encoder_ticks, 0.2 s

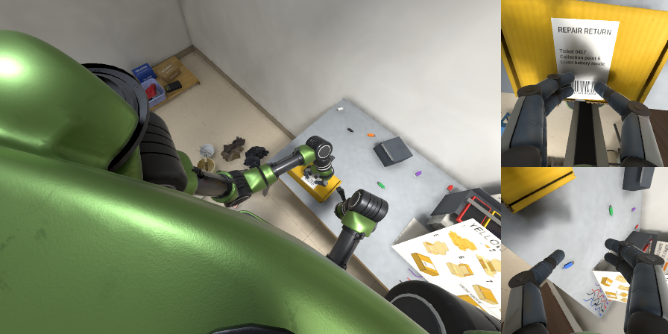R joints 0 -20 131 0 -111 39, 389 -275 980, 50 -40 -77, 60 -48 64, 59, tips 0 -39 146, 12 38 147, -12 37 147. L joints -33 13 84 37 -85 107, 452 -100 900, 1 1 -100, -28 -96 -1, 29, tips 0 23 145, 12 -23 146, -12 -23 147. Torso joints 734. Base. Head 30 69. Camera 81 27 1714, 31 18 -93, 50 -86 0
2042,1816,3540,2051,788,2497,59,0,-39,146,12,38,147,-12,37,147,1670,2195,3008,2473,1082,3269,29,0,23,145,12,-23,146,-12,-23,147,734,0,0,2048,2391,2829

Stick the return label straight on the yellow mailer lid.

2040,1818,3538,2049,786,2502,60,0,-39,146,12,38,147,-12,38,147,1670,2195,3001,2472,1084,3266,30,0,24,146,12,-23,146,-12,-23,147,734,0,0,2048,2390,2829
